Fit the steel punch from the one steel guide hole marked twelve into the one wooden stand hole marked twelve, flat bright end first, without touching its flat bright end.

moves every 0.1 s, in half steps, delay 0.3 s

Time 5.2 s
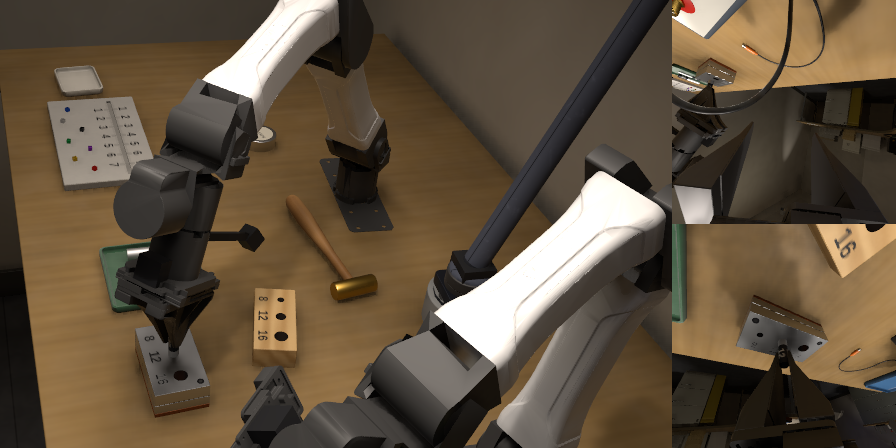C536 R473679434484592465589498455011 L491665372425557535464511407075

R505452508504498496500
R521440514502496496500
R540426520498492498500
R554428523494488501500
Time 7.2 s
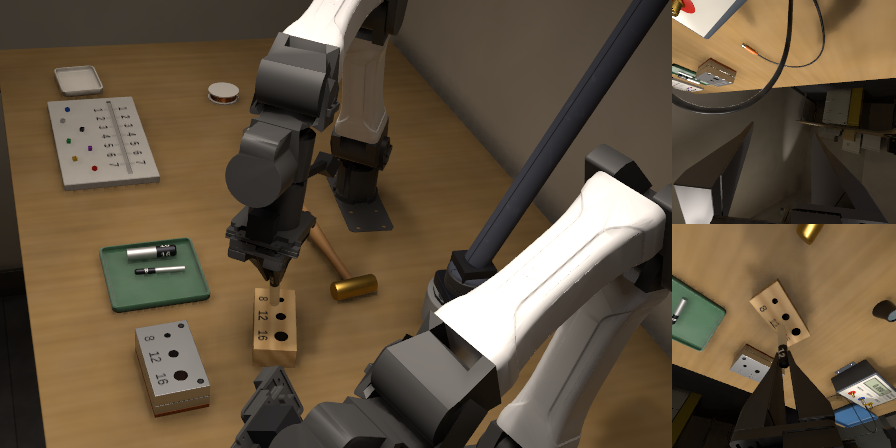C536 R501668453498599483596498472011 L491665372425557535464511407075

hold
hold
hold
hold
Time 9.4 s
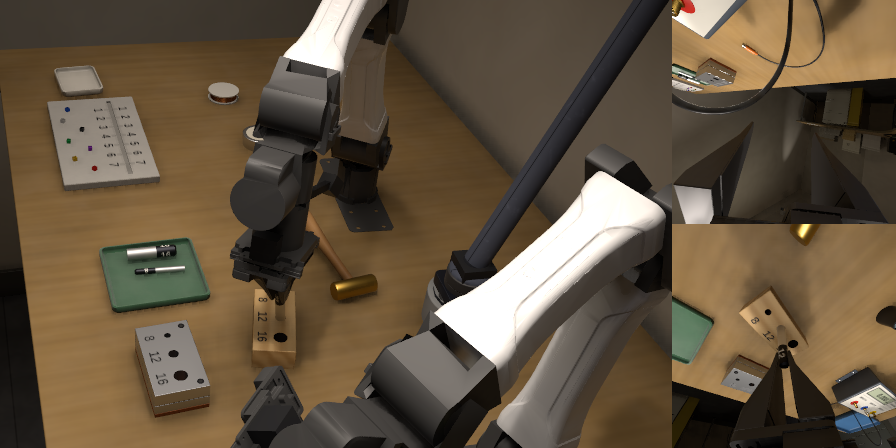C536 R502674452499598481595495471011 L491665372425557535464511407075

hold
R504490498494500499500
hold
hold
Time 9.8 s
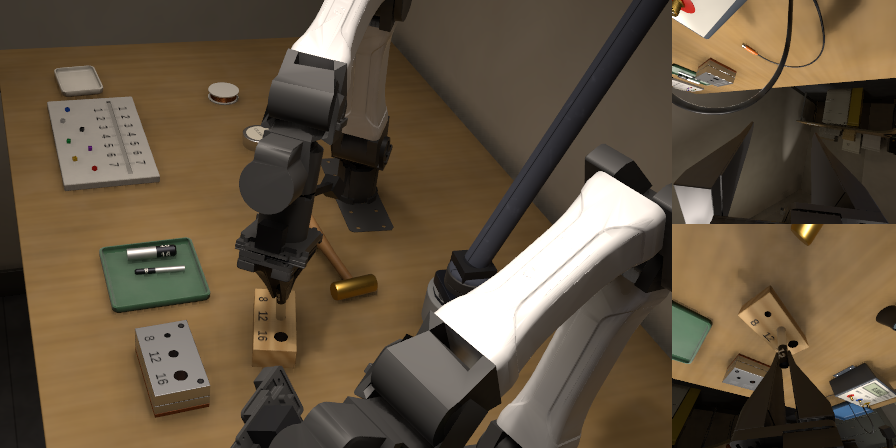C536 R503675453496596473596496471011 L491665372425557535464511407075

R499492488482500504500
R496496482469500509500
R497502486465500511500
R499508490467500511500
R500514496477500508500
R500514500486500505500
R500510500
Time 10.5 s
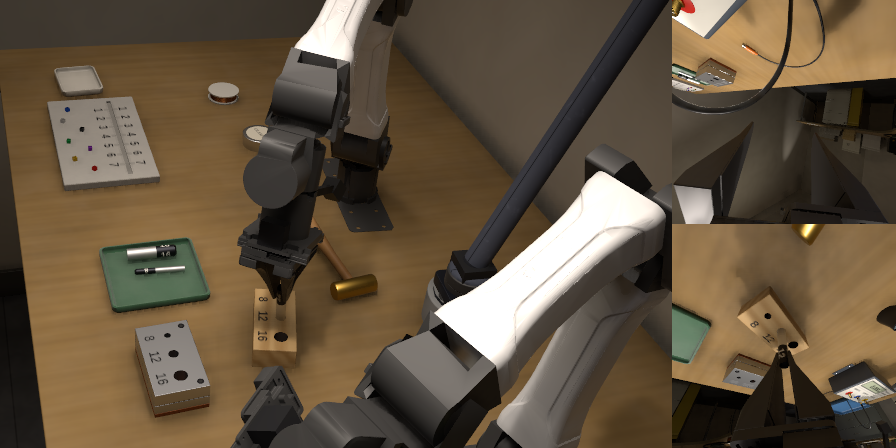C536 R503676454495595468596496471011 L491665372425557535464511407075

R500502500494500501500
hold
hold
R500500498496500502533
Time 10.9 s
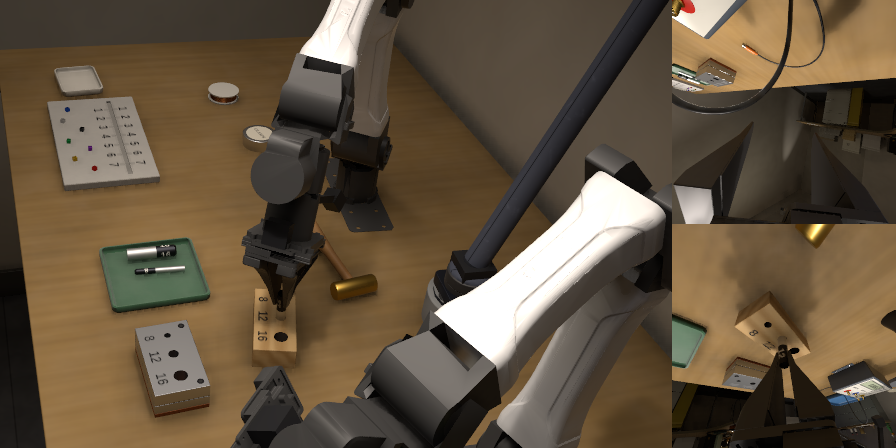C536 R503679455492592462596496471011 L491665372425557535464511407075

hold
hold
hold
R502496502498500500500
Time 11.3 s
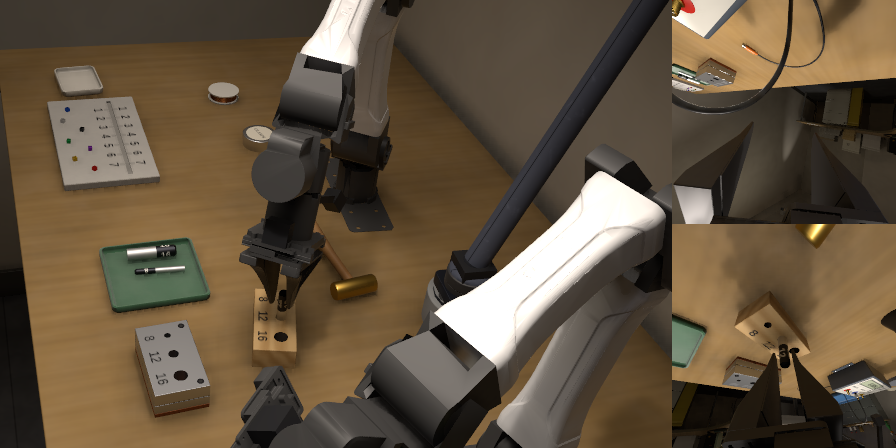C536 R503679455492592461596496471020 L491665372425557535464511407075

R505478514502500498500
R509456529506500499500
R514430543508500497500
R516402550
R514382543
R514380541496500502500
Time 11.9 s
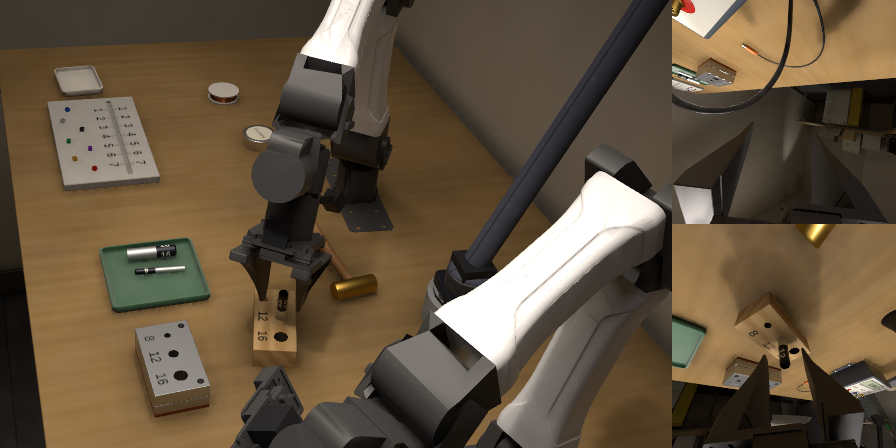C536 R503679455493592462596496471044 L491665372425557535464511407075

R513396535496500502500
R511418531496500502500
R510444523
hold
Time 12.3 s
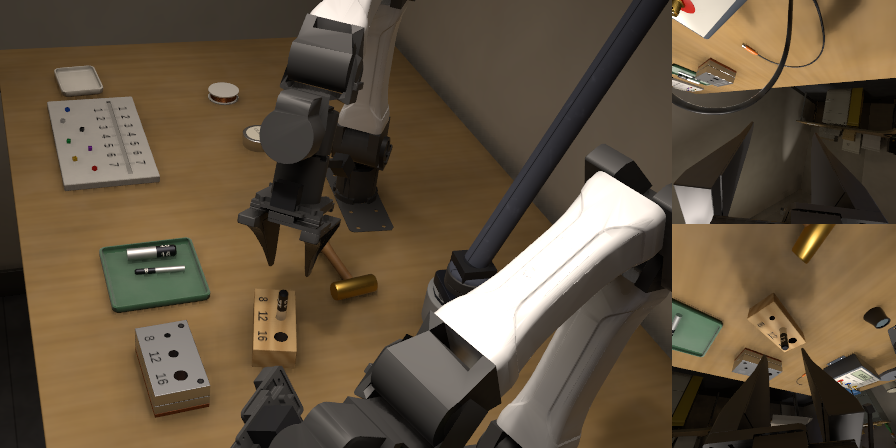C536 R505667460493592463596496471044 L491665372425557535464511407075

hold
hold
hold
hold
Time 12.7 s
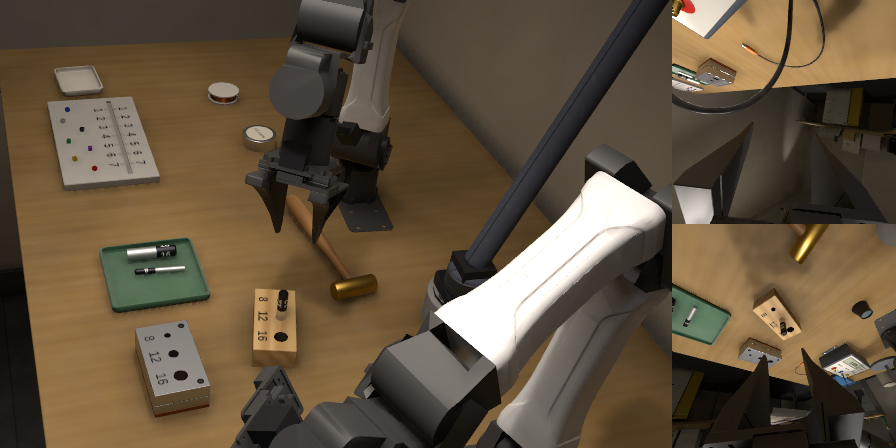C536 R506659463492592461596496471044 L491665372425557535464511407075

hold
hold
hold
hold
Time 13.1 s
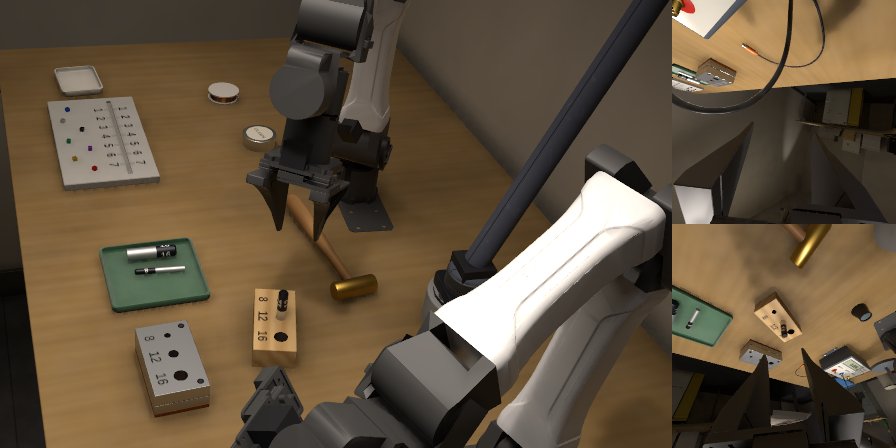C536 R506659464493592463596496471044 L491665372425557535464511407075

hold
hold
hold
hold
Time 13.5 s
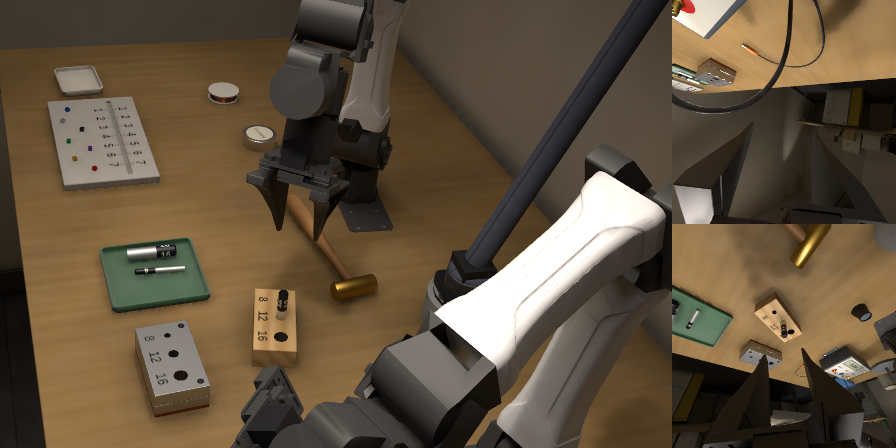C536 R506659464493593463596496471044 L491665372425557535464511407075

hold
hold
hold
hold
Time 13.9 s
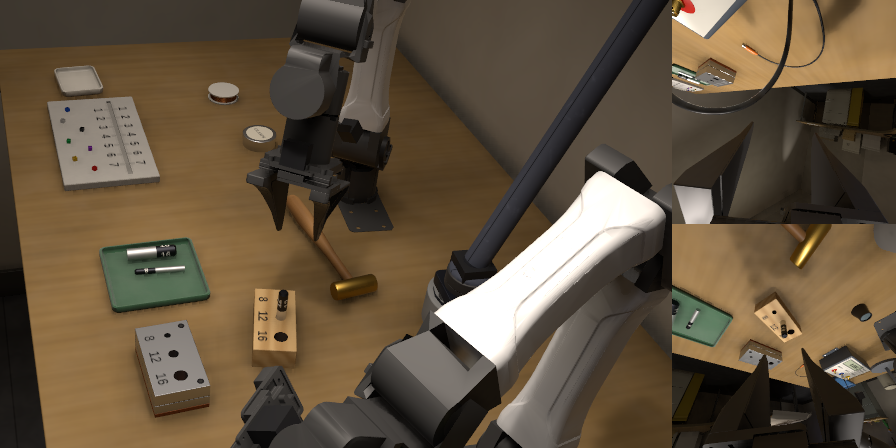C536 R506659464493593463596496471044 L491665372425557535464511407075

done
